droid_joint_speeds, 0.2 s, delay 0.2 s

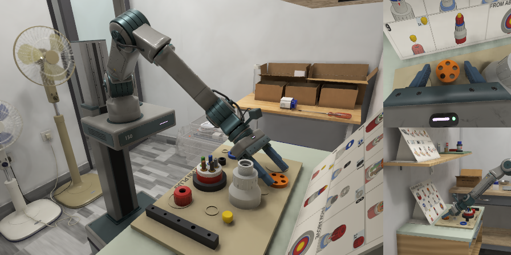R joints 24 53 32 95 -143 23 -57, 788 -29 41, 80 -3 -60, -3 -100 0, 75. Torso joints 534. Camera 980 -553 394, -63 68 -38, 75 66 -6

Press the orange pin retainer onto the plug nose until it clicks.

[0.00, 0.00, 0.00, 0.00, 0.00, 0.00, 0.00, 0.32, 0.000]
